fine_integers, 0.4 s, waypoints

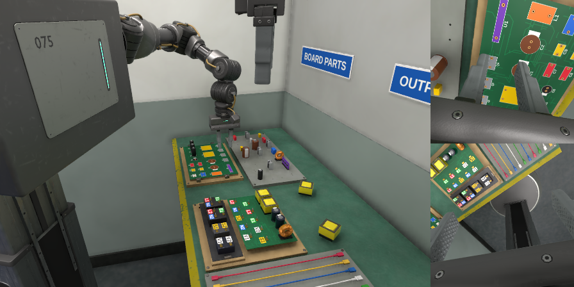R 456 9 489, 0 0 -100, 0 -100 0, 110. L 296 529 108, 1 1 -100, -92 -39 -1, 32. Base. Camera 473 -439 564, -20 89 -42, 98 20 -3
45627,854,48904,31407,5,12,11000,29645,52877,10753,-26123,17254,12,3155,0,0,0

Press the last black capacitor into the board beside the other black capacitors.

45676,826,48874,31415,3,-2,11000,42197,47237,9053,-26106,17252,21,3155,0,1,-1
